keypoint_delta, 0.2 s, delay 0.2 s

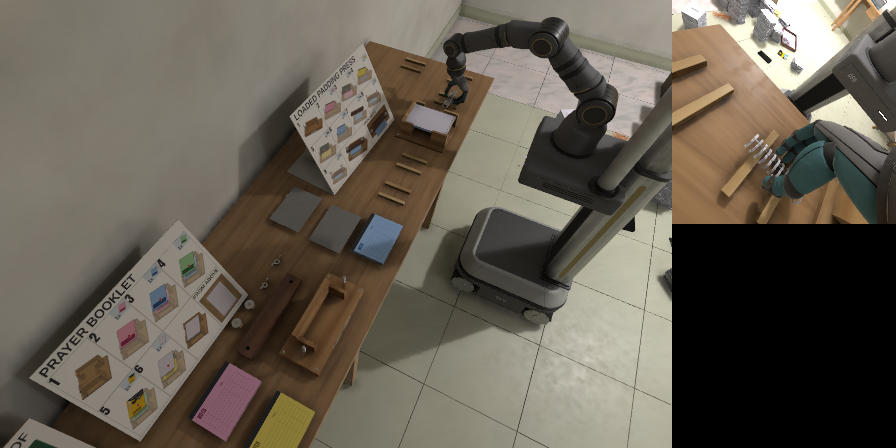R 439 1070 1322, -32 93 17, 82 36 -45, 30, tips 13 18 105, 18 60 106, 3 60 105. Base. Camera 1097, 0 82 57, 100 0 0

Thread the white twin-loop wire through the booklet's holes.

R496503501498499503505502500t500500500i500500500m500500500
